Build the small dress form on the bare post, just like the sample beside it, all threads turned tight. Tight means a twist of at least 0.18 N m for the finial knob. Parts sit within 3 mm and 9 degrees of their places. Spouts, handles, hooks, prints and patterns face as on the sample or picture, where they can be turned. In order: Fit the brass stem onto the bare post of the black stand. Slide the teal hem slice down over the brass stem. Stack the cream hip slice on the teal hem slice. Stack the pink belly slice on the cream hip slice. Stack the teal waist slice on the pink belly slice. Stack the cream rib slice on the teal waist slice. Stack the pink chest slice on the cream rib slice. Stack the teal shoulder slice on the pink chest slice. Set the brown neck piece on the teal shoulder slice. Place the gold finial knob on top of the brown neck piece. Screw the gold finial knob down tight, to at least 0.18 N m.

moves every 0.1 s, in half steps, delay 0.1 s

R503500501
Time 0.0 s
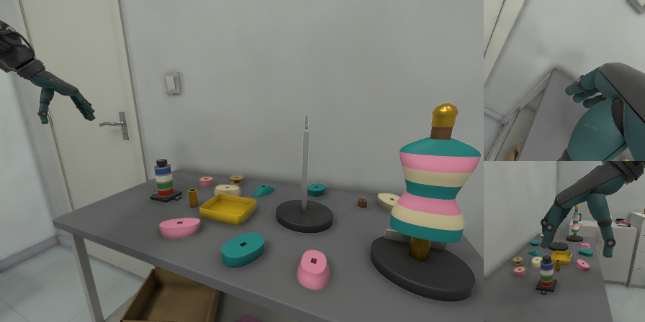C514 R364504425500600500555500584093t515490622i521603619m504605623r487605619l472601598e355461376

hold
Ri501500500r500493502l500498501
Ri502500500m501500500r500464501l501481507
Rm502500500r501442485l504457503
Rm502500500r503440464l509440482
Ri501500500r504462462l509452467
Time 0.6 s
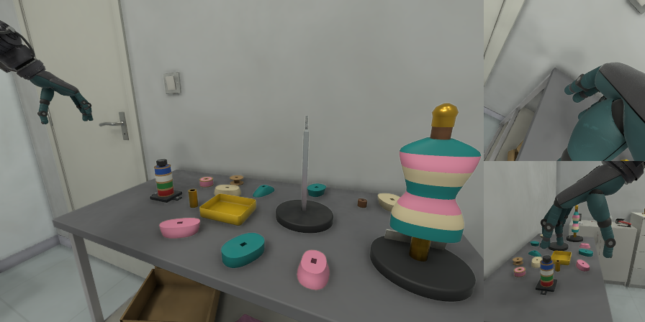C514 R364504425500600500555500584093t515490622i523603619m505605623r487557615l474570605e355461376

Rr503484473
Rr501496488l502495487
Rr500499495l502498494
R512500497501504502500t500504500i500497501m500496500r500500497
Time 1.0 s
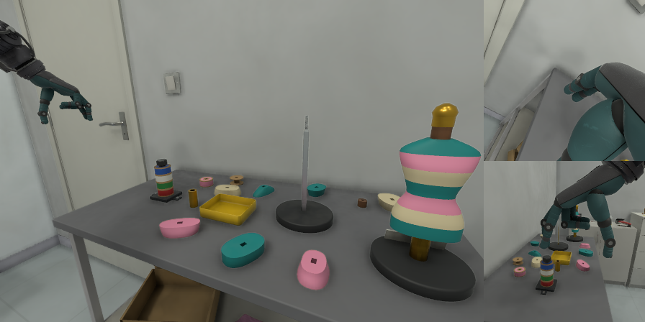C514 R364504425500600500555500584093t515490622i524603619m506605623r491532581l481534574e355461376

R527504495502512503500t500507500i500494502m500493500
R550512490503522505500t500510500i500491503m500490500
R570520484504530507500t500511500i500492502m500489500
R585526477507536507500t500511500i500491502m500489500
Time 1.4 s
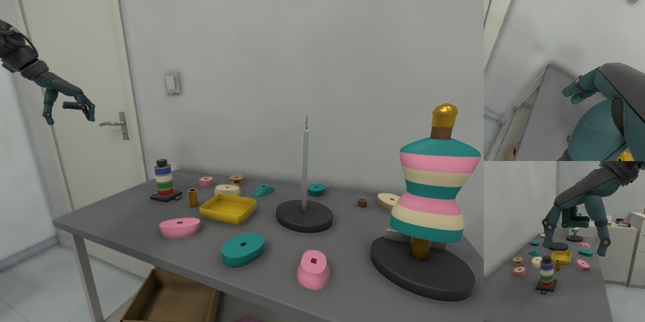C514 R371506424497600502564500577082t515499622i524596621m506597623r491532579l482532571e361463375

R592530473507538507500t500511500i500491501m500489500
R593536472509538506500t500510500i500490501m500489500
R593538472508538505500t500507500i500489500m500489500
R595540471508538505500t500506500i500489500m500489500
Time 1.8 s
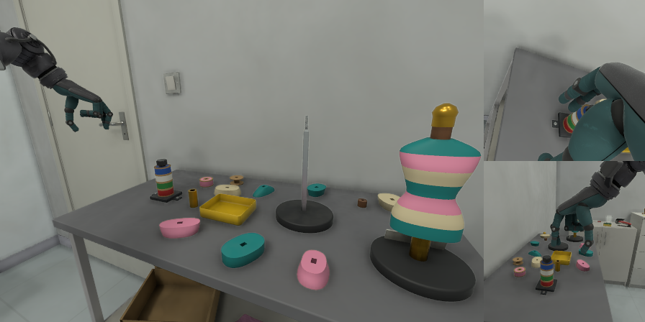C514 R389513419493599509582500557057t515512622i524584623m506582623r491532579l482532571e374470370

R595542471509538504500t500505500i500491500m500495500
R594542469509538504500t500506500i500497500m500496500
R591544469509538504500t500501500i500499500m500499500
R590544470511538503500t501508498i499492499m500492498r500499497l501500499
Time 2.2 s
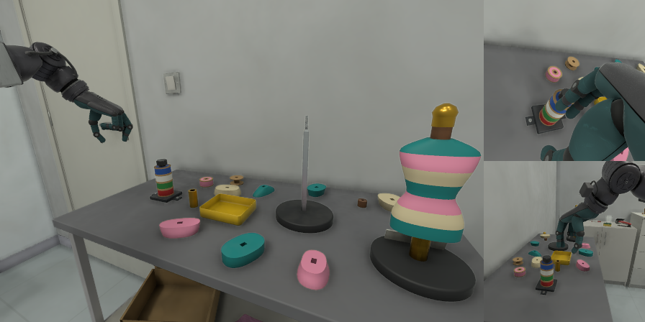C514 R409521413493598517595501532041t515518622i524575623m506574623r491532579l482532571e386478366

R589544472510538501500t500497500i500498500m500499500r500499499l500501500
R586544475510538501500t499500500
R583544474510538501500t499500500i500502500
R578540474511538498500t500503500i500501500
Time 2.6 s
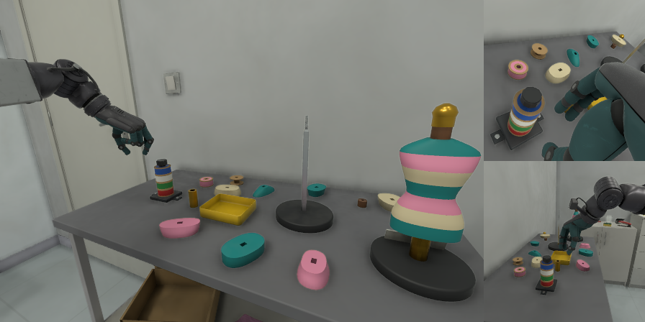C514 R427531407498597526600501506038t515519622i524572623m506572623r491531578l481533570e397487364

R575540476511538498500i500501500
R570538480509538499500
R568536483508538497500
R562534487508538497500
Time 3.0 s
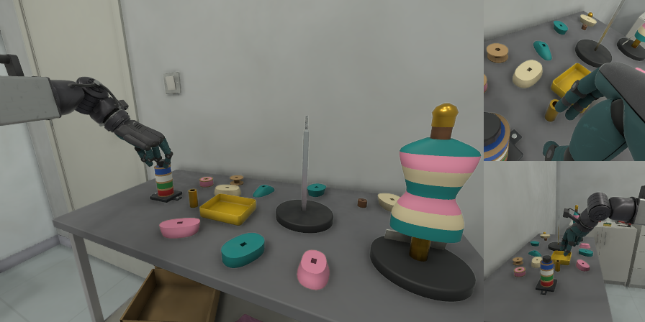C514 R442539403506594533598501478036t515522622i524573623m506573623r491531578l481533570e405494365

R558530487507540496500
R553528490507540496500
R546526495507538496500
R538522497507532496500
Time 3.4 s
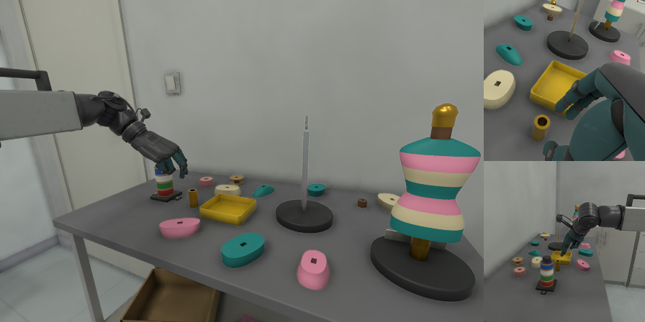C514 R454545400518592534588500452036t515522622i524573623m506573623r491531578l481533570e412500370

R527520502505524497500
R517514504503516498500
hold
hold
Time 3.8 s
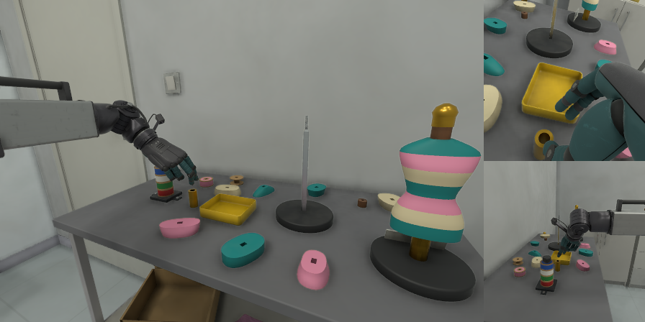C514 R459549401526590534579501439036t515522622i524573623m506573623r491531578l481533570e414504374

R503502501
R506518506498500501500
R510536512
R512552516
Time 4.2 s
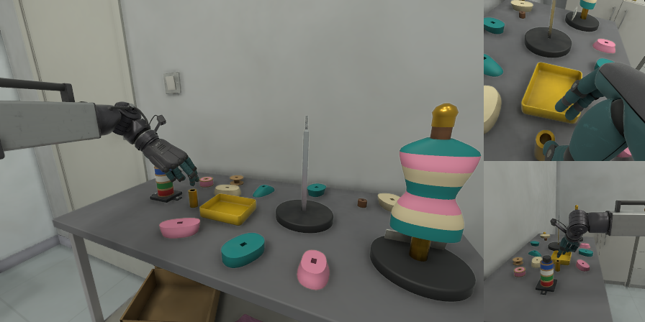C514 R460551401526591533579500438036t515522622i524573623m506573623r491531578l481533570e415507376

R511558514t500501500i500499500m500498500
R507548507498500501500t500505500i500495500m500495500
R504532502m500495500
R502516499t500504500i500495500m500495500
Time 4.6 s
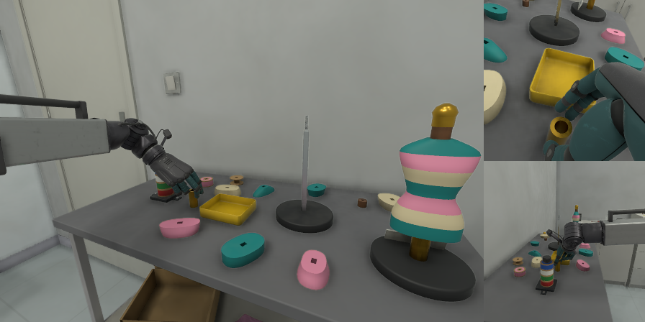C514 R461561404526591533579500438030t515524622i524570623m506570623r491531578l481533570e416515378

Rt500504500i500495500m500495500
R502500499t500504500i500495500m500495500
Rt500504500i500495500m500495500
Rt500499500i500495499m500499500
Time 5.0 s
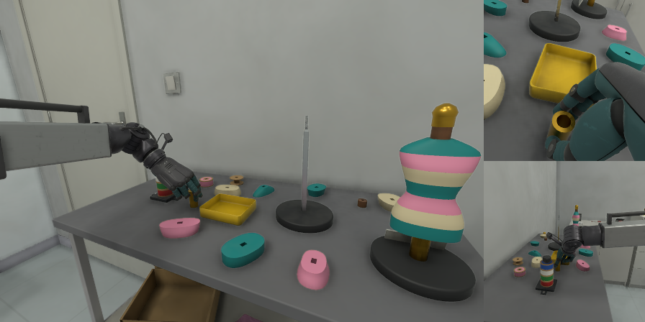C514 R461563403526591533579500438021t516528622i524564623m506564623r491531578l481533570e416515378

Ri500495499
R503500501t500508498i500498500m500496499r500500499l501500500
Rt501516495i499497499m500492497r500499496l501499497
Rm500493497l502499496
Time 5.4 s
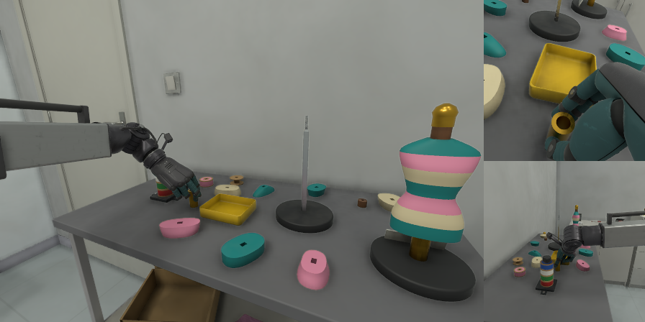C514 R461563403525591533579500438019t515528622i524562623m506563623r491531578l482533570e417515378

Ri499496499r500499496
Rm500492497r500499496l502500496
Ri499495499r500499496l501499496
Rr500499496l501499496
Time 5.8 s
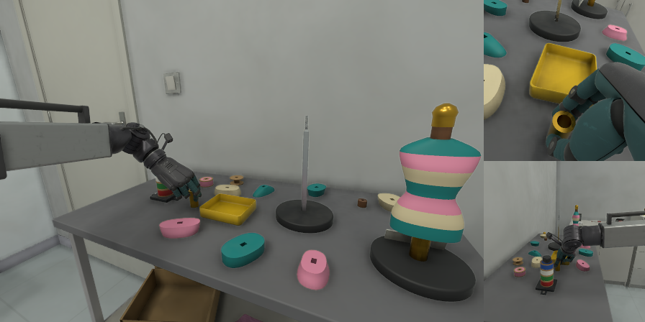C514 R461563404525591533579500438017t516530622i523562623m506563623r492530573l483532565e417515378

Rr500499496l501499496
Ri500496499r500499496l501500496
Rr500499496
Rr500499496l500500498
